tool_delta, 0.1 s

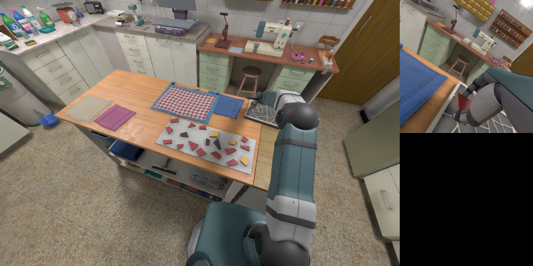R 361 652 730, -11 97 21, 42 -14 89, 19, tips 15 22 125, 16 69 126, 6 44 69. Base. Head 19 53. Camera 733, 0 80 60, 100 0 0

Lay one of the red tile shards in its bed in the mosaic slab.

R461549510496498505485t500506499i501495499m500500500 B500500500
